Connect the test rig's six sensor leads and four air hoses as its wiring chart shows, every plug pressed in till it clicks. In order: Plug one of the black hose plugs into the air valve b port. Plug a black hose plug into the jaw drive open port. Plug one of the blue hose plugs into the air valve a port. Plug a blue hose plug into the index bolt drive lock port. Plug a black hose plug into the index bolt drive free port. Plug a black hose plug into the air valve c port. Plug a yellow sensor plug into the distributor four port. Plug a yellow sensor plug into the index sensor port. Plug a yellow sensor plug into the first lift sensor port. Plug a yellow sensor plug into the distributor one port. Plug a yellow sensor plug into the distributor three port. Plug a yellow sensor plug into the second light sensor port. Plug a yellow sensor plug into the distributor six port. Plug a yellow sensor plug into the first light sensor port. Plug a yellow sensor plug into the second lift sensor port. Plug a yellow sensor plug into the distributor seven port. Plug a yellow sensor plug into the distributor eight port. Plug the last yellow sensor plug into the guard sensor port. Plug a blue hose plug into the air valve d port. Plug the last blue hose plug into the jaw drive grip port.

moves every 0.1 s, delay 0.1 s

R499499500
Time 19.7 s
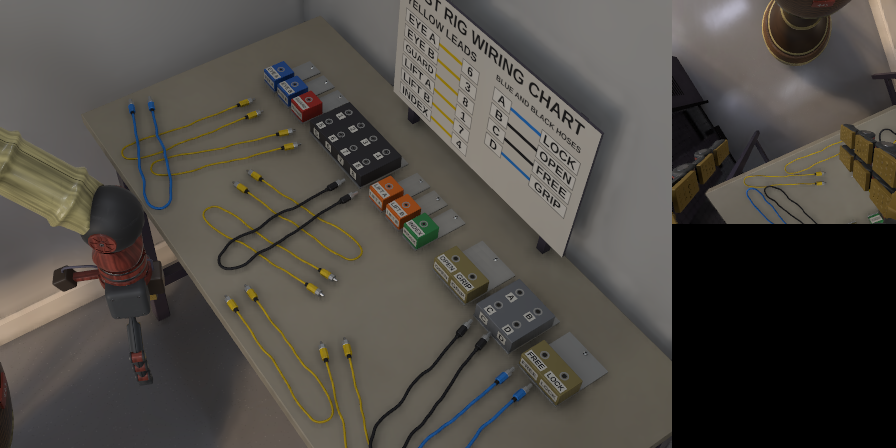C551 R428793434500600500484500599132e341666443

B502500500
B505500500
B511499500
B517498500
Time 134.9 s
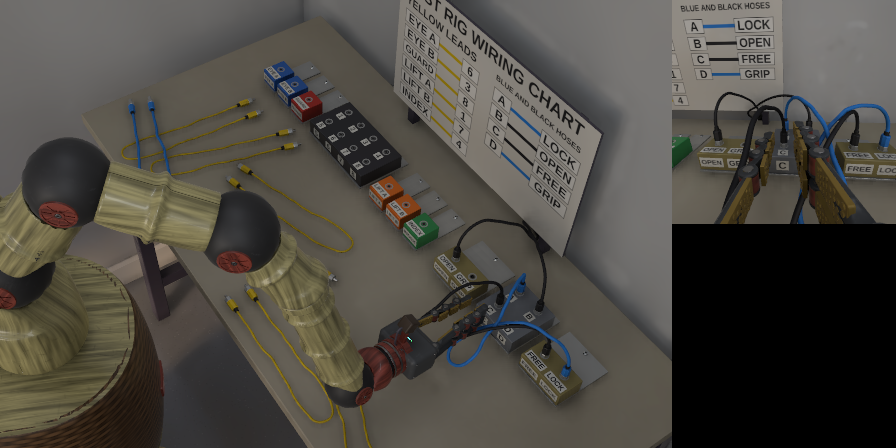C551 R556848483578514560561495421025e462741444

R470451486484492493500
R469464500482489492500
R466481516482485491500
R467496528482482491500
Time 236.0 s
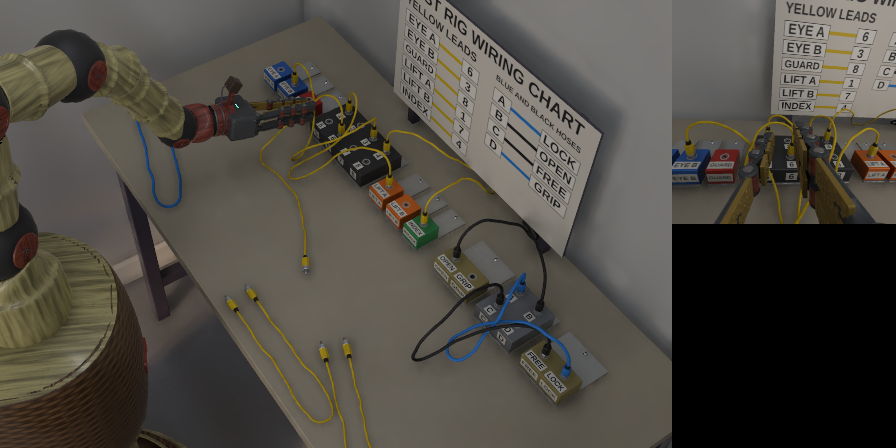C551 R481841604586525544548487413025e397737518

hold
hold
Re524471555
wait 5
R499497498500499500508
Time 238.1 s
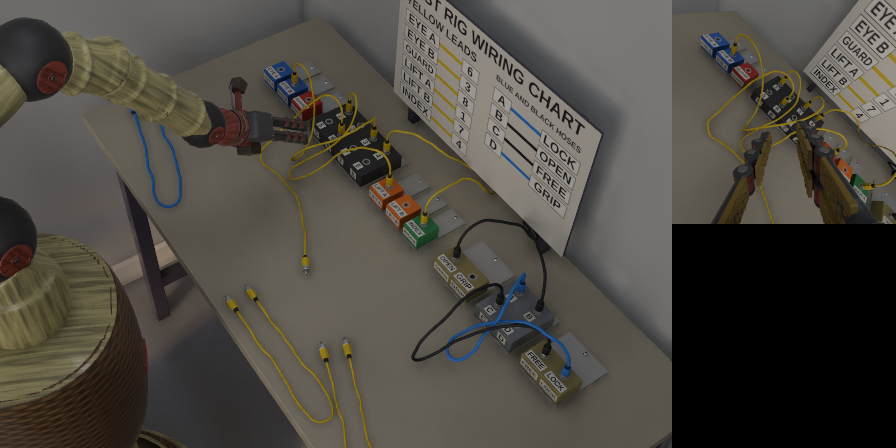C551 R477833575550569552586454478033e396706488

R506509467483501513500
R505507478490502508500
R503503484494502505500
R501501486495501504500
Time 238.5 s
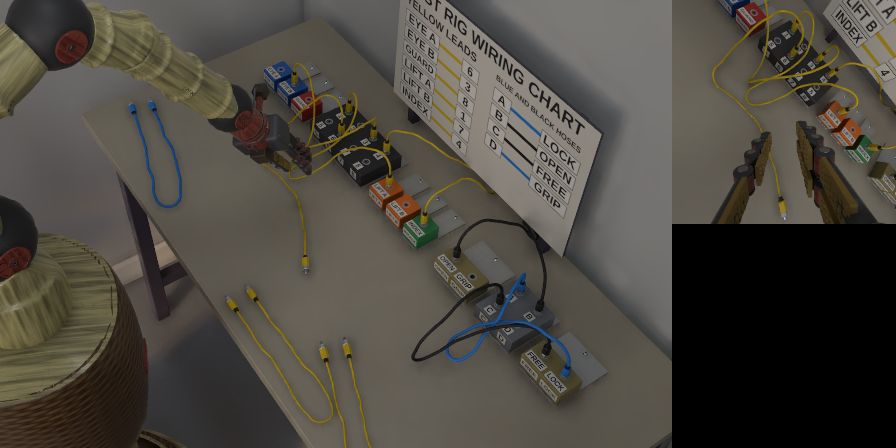C551 R479838562536587533593467486033e404697492

R501502487495500504500
R502503488495500504500
R502502490495500504500
R502501490495500505500
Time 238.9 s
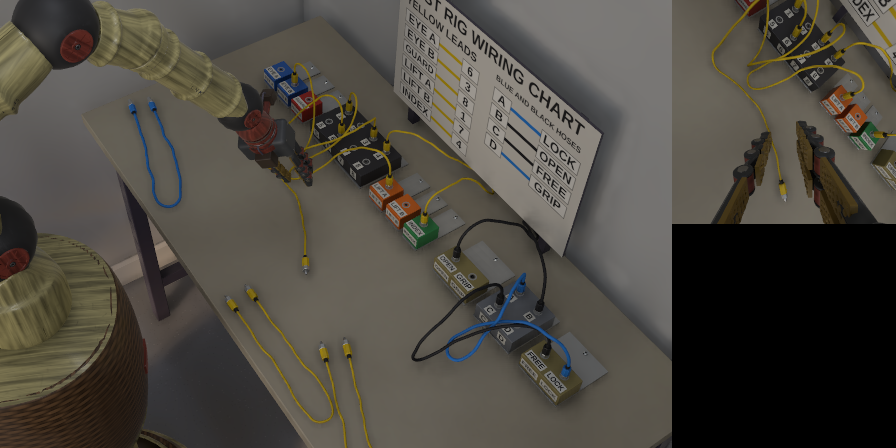C551 R480839557531591527595472487033e406697493

R502504484494501505500
R504509474491502508500
R504513466489502512500
R506515463487499512500
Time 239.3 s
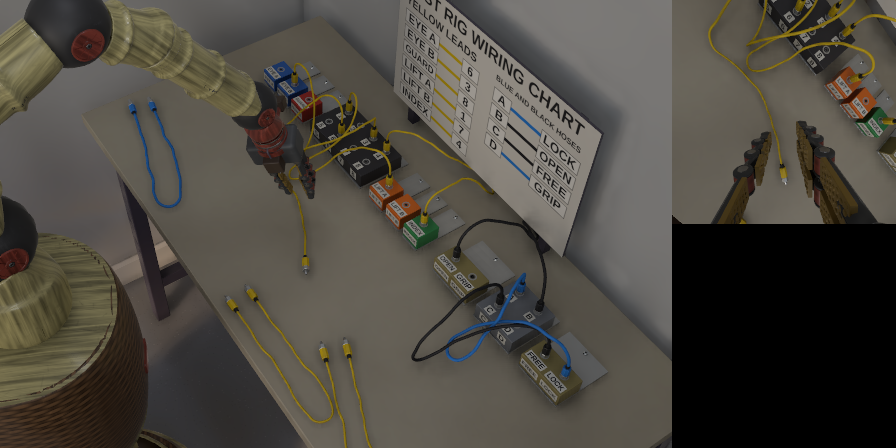C551 R481842550523596517597479488033e411698494

R505521461484493511500
R504525465484490508500
R502529474487491506500
R501527485491494505500
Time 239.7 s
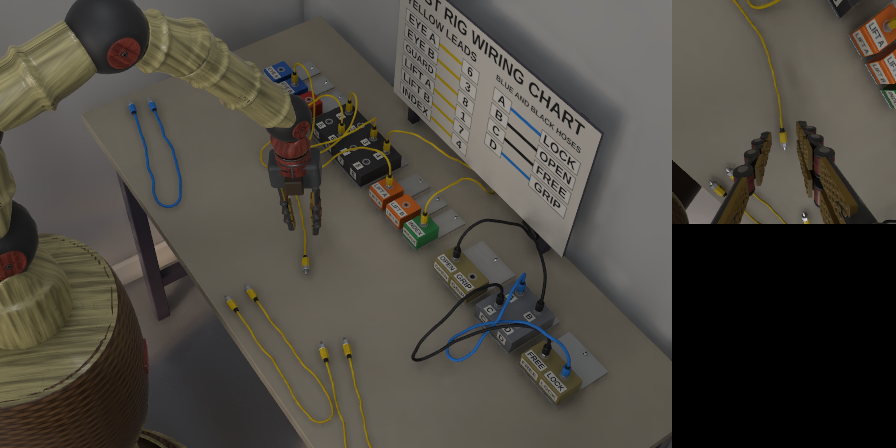C551 R483851535506600498600494498033e422703497

R500522493495497503500
R500513498498499501500
hold
R498499499500500500500
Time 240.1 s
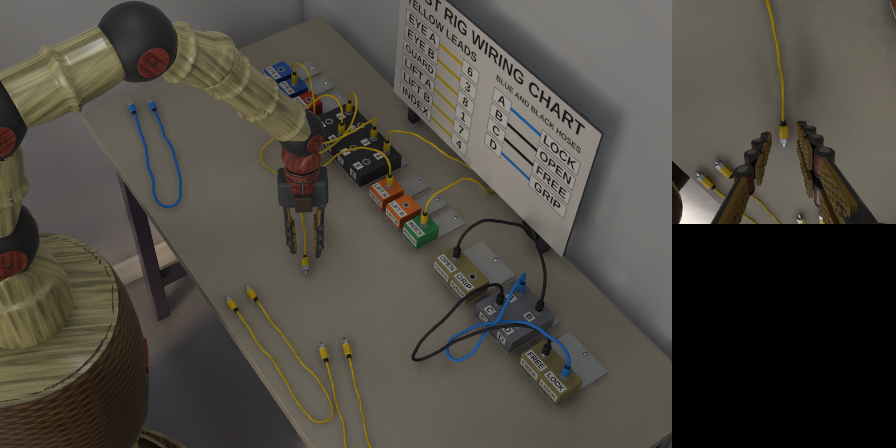C551 R484861531500599489600500504033e428710501

hold
hold
hold
hold
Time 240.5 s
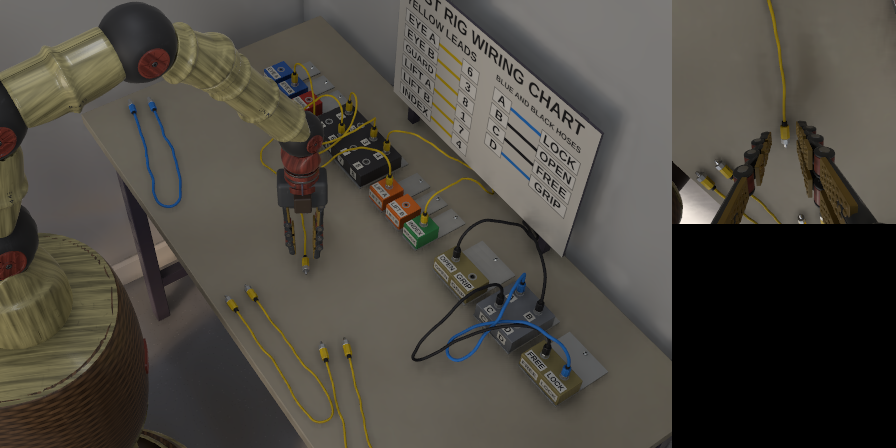C551 R483861531500599489600500504033e429711501

hold
R500503499499500500500
R500508499
R500513500498499499500
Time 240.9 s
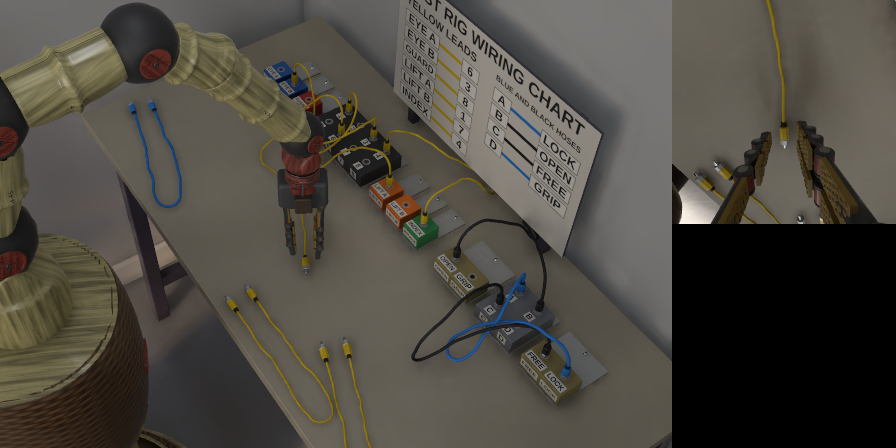C551 R484863531500599488600500504033e429711501

R500513500
R499512499
R498509498500500500500
R499506498
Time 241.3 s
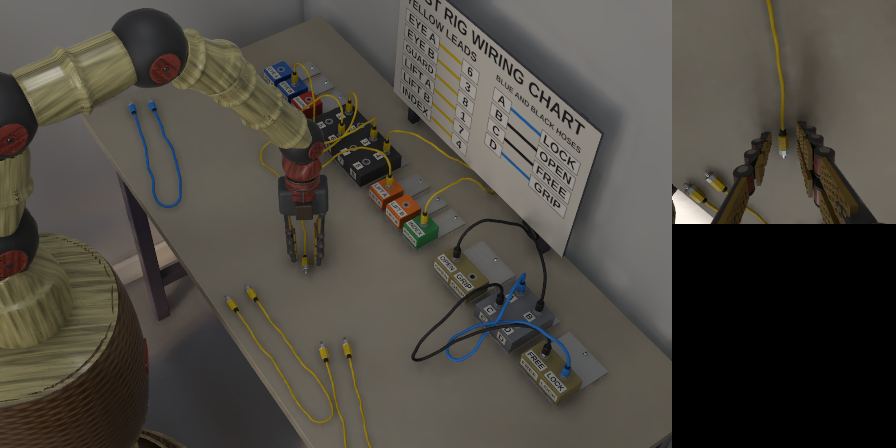C551 R484869531501599486600500505033e431716504

R500503499
hold
R499501499
hold
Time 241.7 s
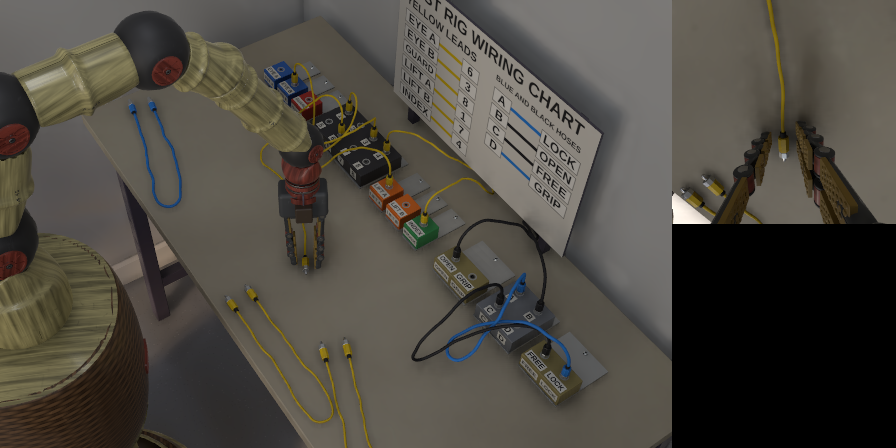C551 R484870531501599487600500505033e432717504

R499501499500500500467
hold
hold
hold
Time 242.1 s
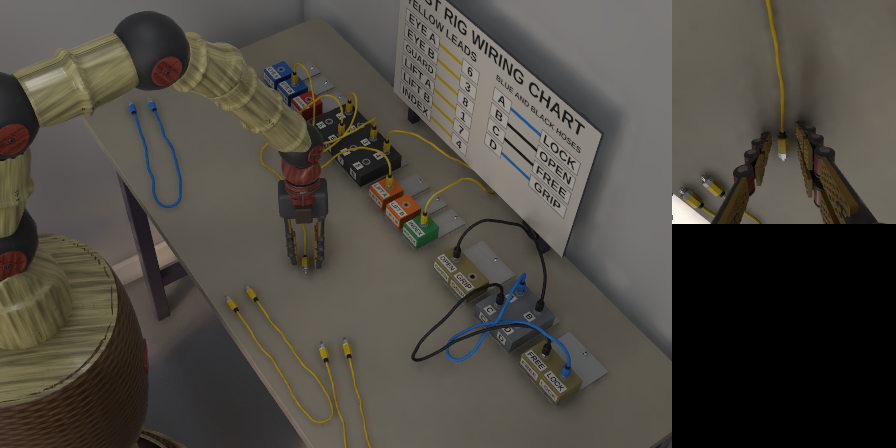C551 R484870531502599487600499505033e432717504

hold
hold
hold
hold
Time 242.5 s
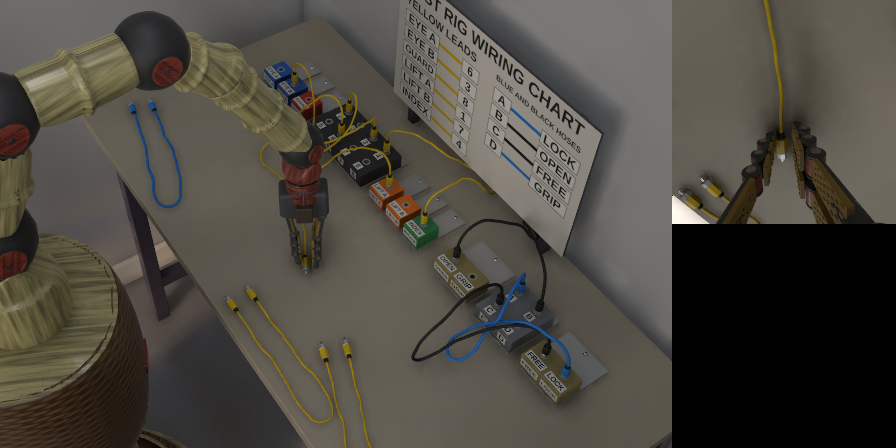C551 R484870531502599487600499505016e432717504

hold
hold
R498497498
R498493498
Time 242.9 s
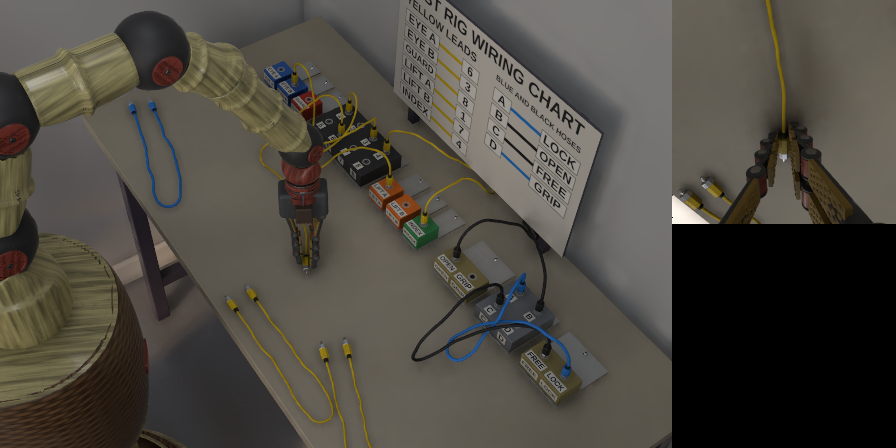C551 R484870531502599487600499505013e432717504

R499488499
R500483499
R499483499
R499485499
